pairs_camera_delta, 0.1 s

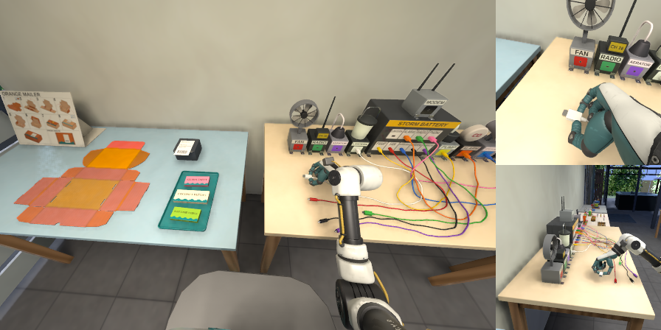R 253 56 682, -46 52 72, 24 -71 66, 5, tips 18 32 106, 19 61 108, 7 44 63, -10 41 57, -22 41 52. Base. Camera 583, -1 -68 -74

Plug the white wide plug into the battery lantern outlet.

position x=+19 y=-14 z=-5 rotation rx=+0.0 ry=+7.1 rz=+7.8 grip=-5 thumb thumb_x=+1 thumb_y=+8 thumb_z=-4 index index_x=+1 index_y=-9 index_z=-5 middle middle_x=+0 middle_y=+0 middle_z=+0 ring ring_x=-1 ring_y=+1 ring_z=-1 little little_x=+0 little_y=+1 little_z=-1
